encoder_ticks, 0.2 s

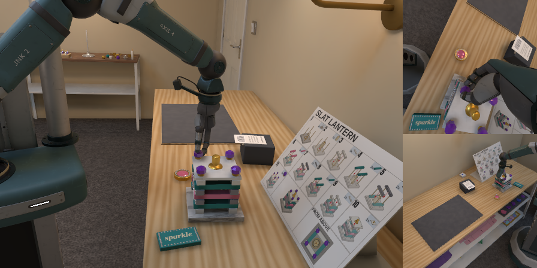R joints -91 36 86 58 -47, 64 515 157, 45 -41 -79, -59 53 -61, 15, tips 15 32 124, 22 62 125, 4 62 126. Torso joints 615. Base. Camera 766 121 545, -80 46 -39, 48 88 5
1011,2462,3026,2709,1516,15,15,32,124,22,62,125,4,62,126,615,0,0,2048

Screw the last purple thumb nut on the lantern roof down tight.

1030,2469,3017,2708,1737,0,15,37,122,21,58,124,4,59,125,615,0,0,2048
